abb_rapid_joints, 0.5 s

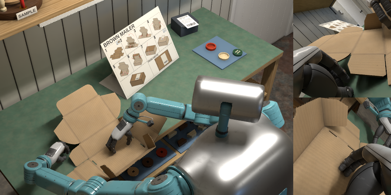R joints 63 -1 -49 66 60 -73 -39, 543 75 797, 1 0 -100, 11 99 0, 55, tips 15 12 124, 21 84 125, 4 81 125. L joints 62 22 3 31 80 -80 -91, 659 283 802, 25 -45 -86, -43 75 -51, 9, tips 15 -35 124, 21 -59 125, 4 -59 125. Torso joints 227. Base. Camera -410 734 2197, 55 -46 -69, -65 -76 -1
T_ROB_R: MoveAbsJ [63.2,-0.8,-49.1,65.6,59.6,-73.3,-39.0], vmax, fine, tool0;
T_ROB_R: g_MoveTo 55.4;
T_ROB_R: Set_thumb [14.8,12.0,124.1];
T_ROB_R: Set_index [21.0,84.1,124.7];
T_ROB_R: Set_middle [4.2,80.7,124.5];
T_ROB_L: MoveAbsJ [62.1,22.0,2.9,31.1,79.8,-79.5,-91.4], vmax, fine, tool0;
T_ROB_L: g_MoveTo 8.7;
T_ROB_L: Set_thumb [15.4,-35.0,124.1];
T_ROB_L: Set_index [20.9,-58.7,125.0];
T_ROB_L: Set_middle [4.1,-58.7,125.0];
Set_torso [226.7];
Set_base [0.0,0.0,0.0];

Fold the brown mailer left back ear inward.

T_ROB_R: MoveAbsJ [62.2,-0.7,-49.5,64.2,59.3,-72.4,-40.3], vmax, fine, tool0;
T_ROB_R: g_MoveTo 54.2;
T_ROB_R: Set_thumb [15.7,12.3,124.5];
T_ROB_R: Set_index [21.0,81.9,125.0];
T_ROB_R: Set_middle [4.1,81.0,125.4];
T_ROB_L: MoveAbsJ [48.7,24.0,4.6,57.5,81.3,-84.4,-78.7], vmax, fine, tool0;
T_ROB_L: g_MoveTo 9.4;
T_ROB_L: Set_thumb [15.4,-34.8,124.1];
T_ROB_L: Set_index [20.9,-59.4,125.8];
T_ROB_L: Set_middle [4.1,-59.2,125.1];
Set_torso [225.9];
Set_base [0.0,0.1,0.0];
